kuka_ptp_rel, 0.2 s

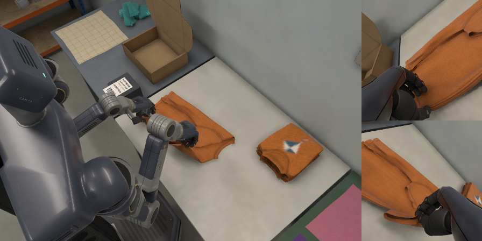R joints -39 12 10 122 -11 -107 13, 368 -57 112, -15 -3 -99, 97 18 -15, 0, tips 15 52 120, 22 57 126, 5 51 123, -13 50 122, -28 52 109. L joints 5 -24 -13 127 -15 -66 14, 348 177 29, 3 1 -100, -99 -13 -3, 26, tips 13 -26 124, 22 -67 126, 3 -67 126, -13 -67 122, -28 -69 109. Torso joints 568. Base. Camera 117 -515 1046, 27 48 -83, 80 -60 -8

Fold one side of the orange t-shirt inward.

L: PTP_REL {A1 -0.01, A2 -0.14, A3 -0.05, A4 0.02, A5 -0.10, A6 0.22, A7 0.15}
L: GRIP(25.5)
L: SET_thumb({thumb_x 1.0, thumb_y -0.7, thumb_z 0.0})
L: SET_index({index_x -1.7, index_y 0.1, index_z -1.2})
